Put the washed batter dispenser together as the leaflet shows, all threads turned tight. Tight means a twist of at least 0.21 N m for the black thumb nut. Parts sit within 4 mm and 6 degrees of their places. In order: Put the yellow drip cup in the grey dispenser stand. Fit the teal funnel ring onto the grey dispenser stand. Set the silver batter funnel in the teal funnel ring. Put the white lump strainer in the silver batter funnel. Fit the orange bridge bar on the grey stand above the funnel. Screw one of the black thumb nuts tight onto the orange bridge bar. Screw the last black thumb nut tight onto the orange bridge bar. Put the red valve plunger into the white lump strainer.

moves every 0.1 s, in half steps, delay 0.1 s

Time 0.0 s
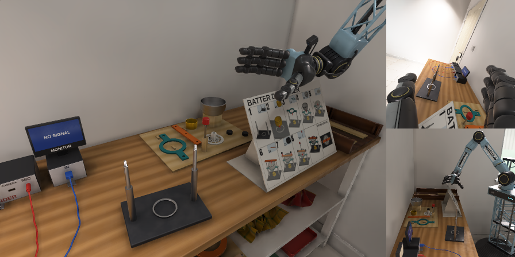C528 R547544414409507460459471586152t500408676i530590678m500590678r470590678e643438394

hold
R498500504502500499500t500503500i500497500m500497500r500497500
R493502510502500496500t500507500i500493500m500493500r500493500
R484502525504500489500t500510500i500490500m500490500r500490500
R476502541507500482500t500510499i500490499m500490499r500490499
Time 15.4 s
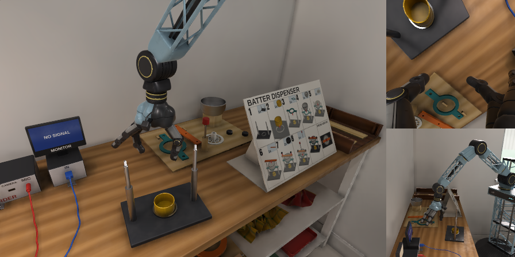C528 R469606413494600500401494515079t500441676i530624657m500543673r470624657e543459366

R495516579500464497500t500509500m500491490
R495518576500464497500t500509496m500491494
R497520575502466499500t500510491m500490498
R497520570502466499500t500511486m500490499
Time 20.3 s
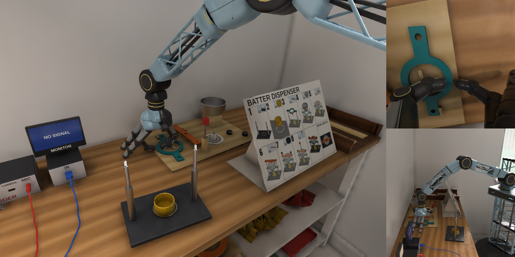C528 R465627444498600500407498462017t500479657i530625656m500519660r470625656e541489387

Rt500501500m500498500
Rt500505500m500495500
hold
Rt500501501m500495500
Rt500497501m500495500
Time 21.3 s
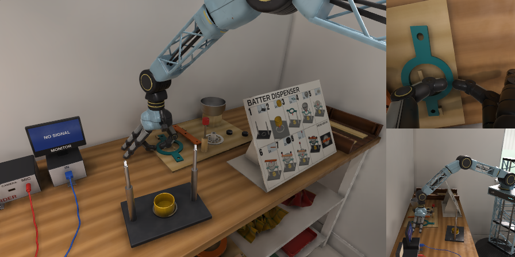C528 R465626444498600499407498463008t500482657i530621661m500513659r470621661e542488387

R500456500i500494504m500495498r500494504
R500460500t500505498i500494504m500494498r500494504
R500474500t500506497i500492506r500492506
R500486500t500505497i500492505m500495498r500492505
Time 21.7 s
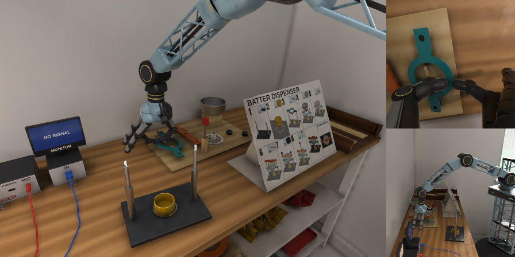C528 R465618444498600499407497463008t500482658i530614665m500513659r470614665e543483386

Rt500506496i500492505m500494497r500492505
Rt500505497i500492505m500495498r500492505
Ri500492505r500492505
Ri500492504r500492504
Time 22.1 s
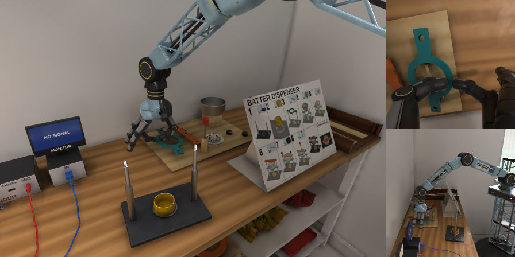C528 R465617444498600499407498463008t500482658i530605671m500513660r470605671e543482386

R501494494500504500500i500494503r500494503
R503488488500510500500i500495502r500495502
R504476475502518499500
R507466462500528497500
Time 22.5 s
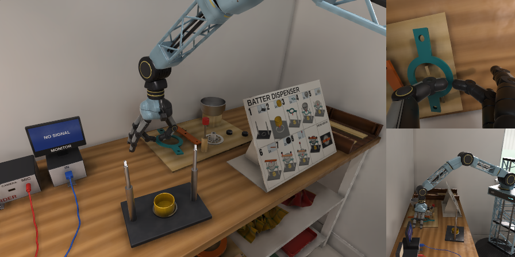C528 R465615442498600500405498467008t500482658i530597675m500513660r470597675e543478384

R507452450500538497500i500498501r500498501
R511444442500546497500t500506496m500493497
R509440436499550496500t500507495m500492496
R509440433499550496500t500508495m500491495
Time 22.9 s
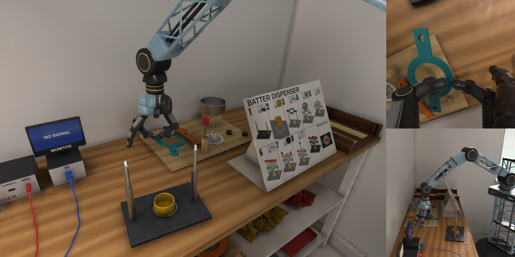C528 R467605431499600501400499497008t500482658i530595676m500513660r470595676e542465372

R509440433500550493500t500509495m500489495
R509440433498552491500t500510494m500488494
R508440431497552492500
R511440429495550494500t500509494
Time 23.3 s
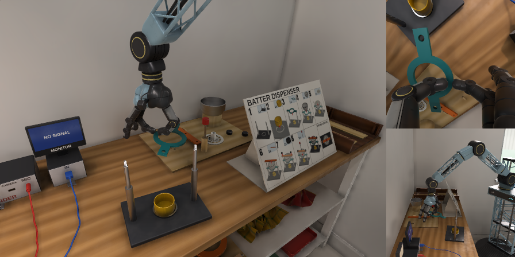C528 R469592416502600500406502535007t500482658i530594676m500513660r470594676e542453358

R515438426495550494500
R513440425495550494500
R514444422494550492500
R517450420494550492500e513462438
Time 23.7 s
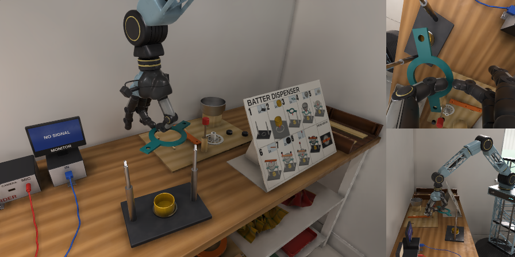C528 R472579400505600496426506567007t500482658i530594676m500513660r470594676e546443345

R522462416494550492500
R523474415494546492500
R523490425496540491500
R519504438497532492500
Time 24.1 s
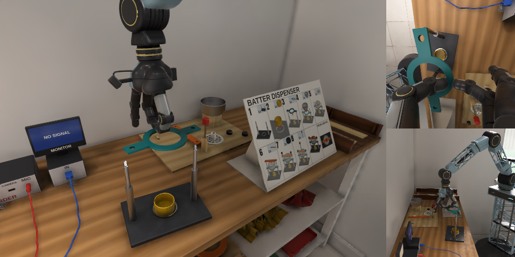C528 R476572382507599490455512588007t500482658i530594676m500513660r470594676e549436333

R510510457499522496500
R506506475499514498500
R504502489
R502502496t500508494m500490495
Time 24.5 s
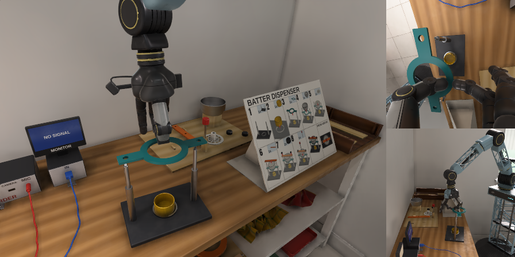C528 R479573374507599488470513594007t500482658i530594676m500513660r470594676e550434330

Rt500506496i500499500m500494498r500499500
Rt500505496m500496498
hold
Ri500501500m500495498r500501500
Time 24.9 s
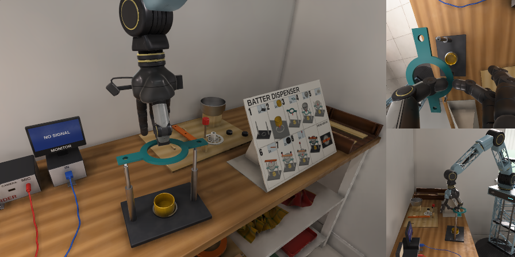C528 R479574374507599488469514594008t500483658i530593677m500514660r470593677e549434330

hold
hold
R500500503
R498502507501500502500
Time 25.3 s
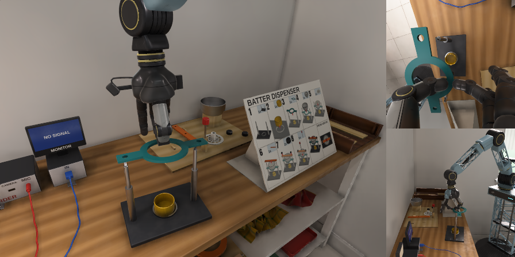C528 R479574374507599488469514594008t500483658i530594676m500514661r470594676e549434330

R496504511504500502500
R495504514506500501500
R494504515507500502500
R492506516507500502500
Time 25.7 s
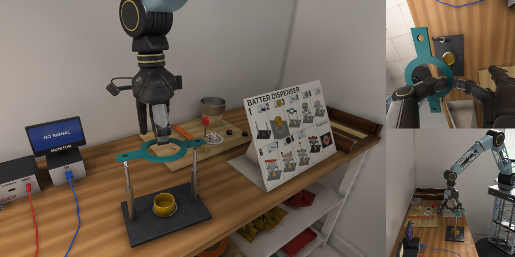C528 R478574376507599490469511594008t500483658i530594676m500514661r470594677e549435330

R495506514507500502500
R497506510
R500510503
R500514503
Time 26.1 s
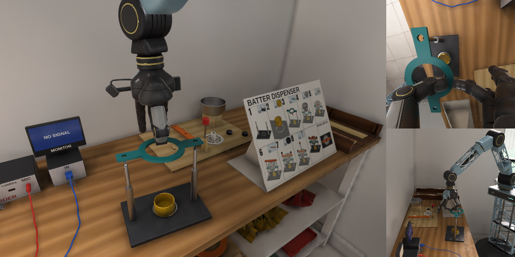C528 R477576379505600495469507595008t500483658i530594676m500514661r470594677e548436329

R500516500
R500512500
R502506499
R500502500
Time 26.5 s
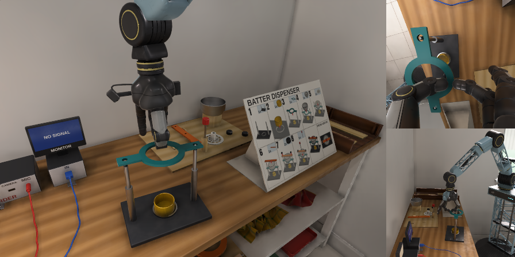C528 R477579379505600495469507595008t500483658i530594676m500514661r470594677e546437330

hold
hold
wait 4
R502500499503500500500
hold
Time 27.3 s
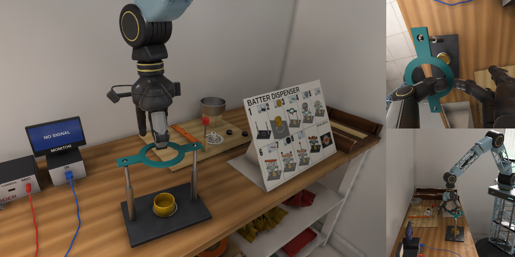C528 R477579379505600495469506595008t500483657i530594676m500514661r470594677e546437330

R500500497504500499500
R500500500504500499500
R500502497503500500500
R500506500503500500500
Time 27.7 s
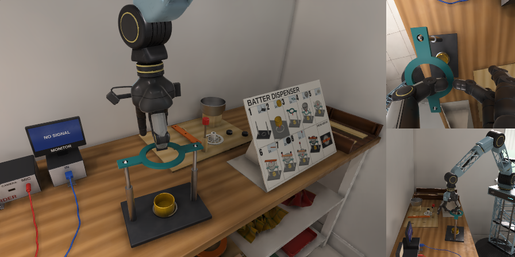C528 R477579379505600498469503595008t500483657i530594676m500514661r470594677e546437328

R500510500
R500514500
R500514500
R501512502
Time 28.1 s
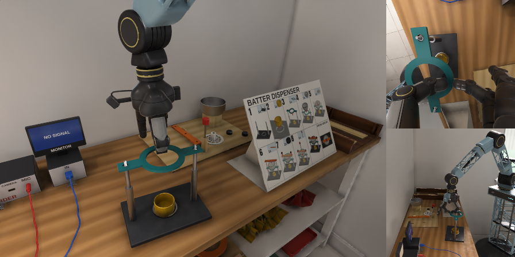C528 R477582379505600499469503595008t500483657i530594676m500514661r470594677e545438327

R500510500
R502506499
hold
R500500500
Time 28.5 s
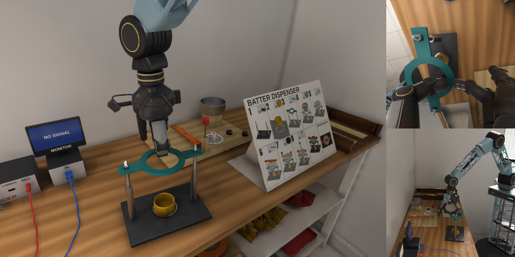C528 R477584379505600499469503595008t500483657i530594676m500514661r470594677e544439328

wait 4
R500502500
R500508500
R500514500
R502518499
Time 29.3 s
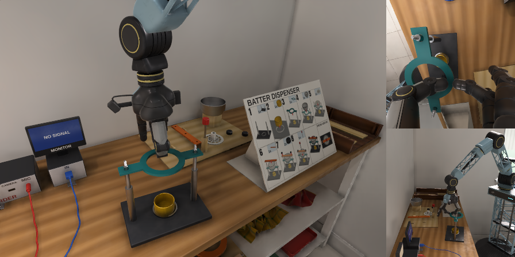C528 R477585379505600499469503595008t500483657i530594676m500514661r470594677e544439328

R502524499
R500530500
R500532500
R500530500
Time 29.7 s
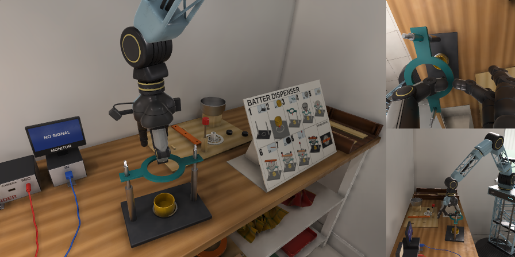C528 R477590379505600499469503595008t500483657i530594676m500514661r470594677e541442329

R500524500t500504498m500494497
R500518500
R500512500
R500510500
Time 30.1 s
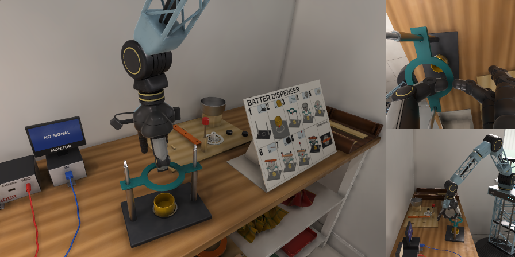C528 R477595379505600499469503595008t500483658i530594676m500514660r470594677e539445330

R500506500
hold
hold
Rt500503498m500495498
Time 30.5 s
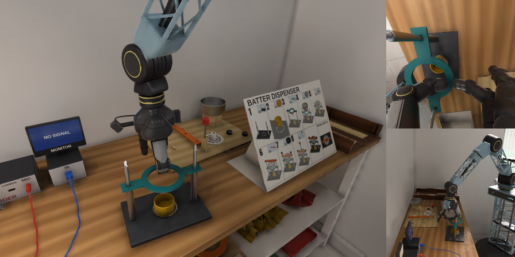C528 R477597379505600499469503595008t500483658i530594676m500514661r470594677e539445330

Rt500501499m500498499
Rt500499500m500501500
hold
Rt500499500m500502500
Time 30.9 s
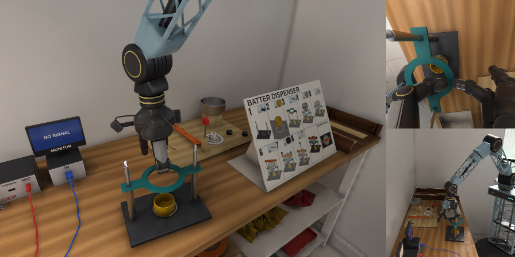C528 R477596379505600499469503595008t500483658i530594676m500514661r470594677e539445330

Rt500498500m500502500
Rt500495500i500514493m500505500r500514493
Ri500517491m500505499r500517491
Ri500517490r500517490
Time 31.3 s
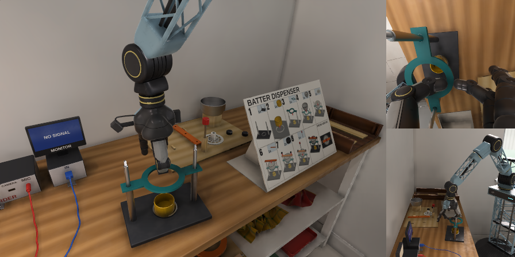C528 R477596379505600499469503595015t500480658i530602673m500518661r470602673e539445330

Ri500515489m500502500r500515490
Ri500513490r500513490
R501492502i500510492r500510492
R502482503i500506495
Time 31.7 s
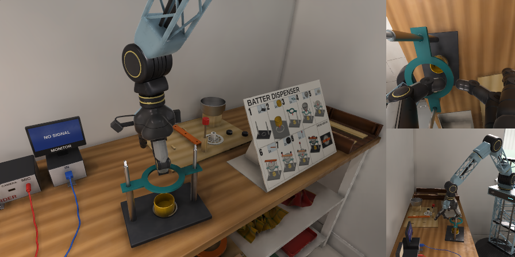C528 R477596379505600499469503595019t500478657i530618662m500520660r470619662e539445330

R504468509r500503497
R505462516
R504466519r500501499
R505480514r500504496
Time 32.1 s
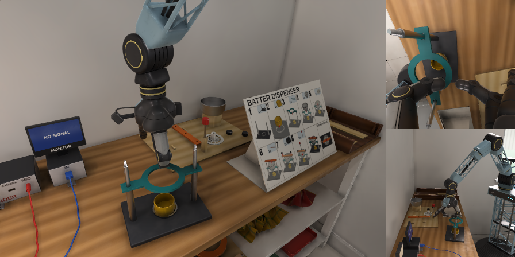C528 R477590381505600499469502595020t500477657i530624657m500520660r470622660e542441330

R503492508
Rr500504497
R500498500
Rr500502498
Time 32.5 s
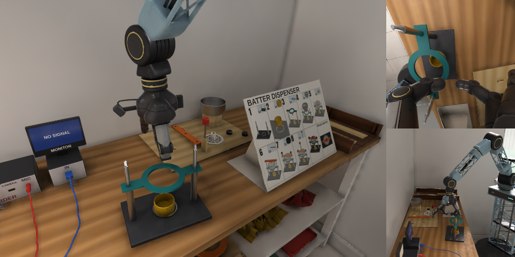C528 R478588383505600499469503595020t500477657i530624657m500520660r470624658e543441331

hold
hold
Rt500497503m500503502
Rt500483514m500517513
Rt500461521m500543520
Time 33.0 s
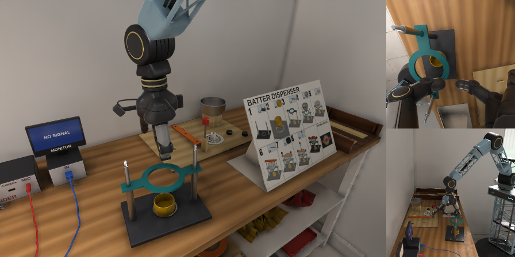C528 R478588382505600499469503595023t500476659i530624657m500522662r470625656e543441331

Rt500445517m500556515
Rt500450506m500550504
Rt500465498m500530498
Rt500481496
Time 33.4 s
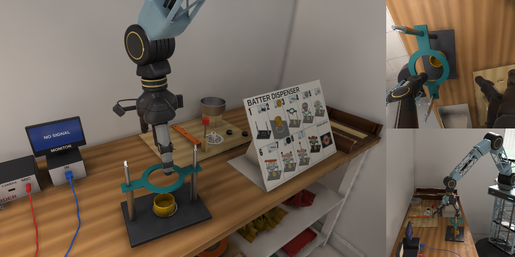C528 R478588382505600499469503595139t500420679i530624657m500583680r470625656e543441331

Rm500504499
hold
R501500504501502502500t500503499m500497499
R504498512500504503500t500507500m500493500
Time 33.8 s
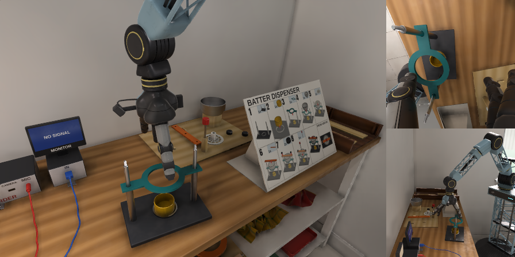C528 R478588382505600499469503595152t500408676i530624657m500590678r470625656e543441331

R512494526498510504500t500509499m500491499
R519490541498516507500t500501500m500497501r500499501
R525488559498522511500t500506502i500495504m500490503r500495505
R532486576498528514500t500500499i500501500m500498500r500499500
